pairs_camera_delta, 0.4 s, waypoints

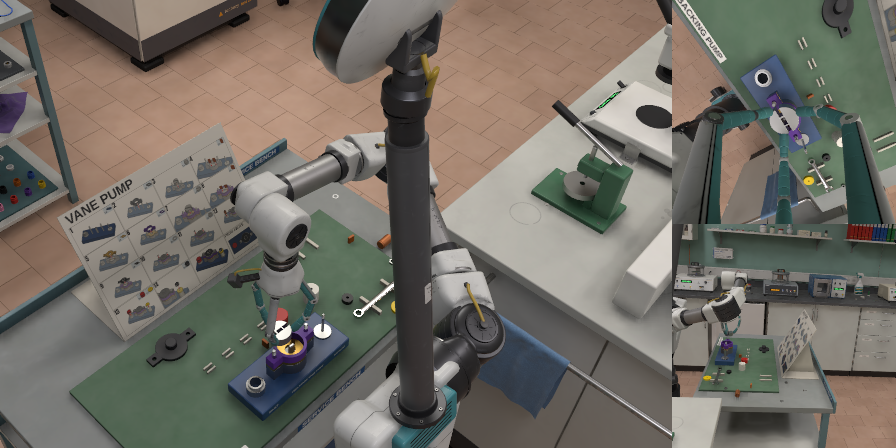R -108 201 1500, -7 69 72, 22 -69 68, 40, tips 0 -26 199, 23 13 200, -24 14 199. Camera 1375, 5 -70 -72

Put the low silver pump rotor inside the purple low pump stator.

position x=+20 y=+16 z=+29 rotation rx=+0.2 ry=-0.2 rz=-0.9 grip=-15 thumb thumb_x=+0 thumb_y=+13 thumb_z=-3 index index_x=-17 index_y=-10 index_z=-5 middle middle_x=+17 middle_y=-11 middle_z=-5
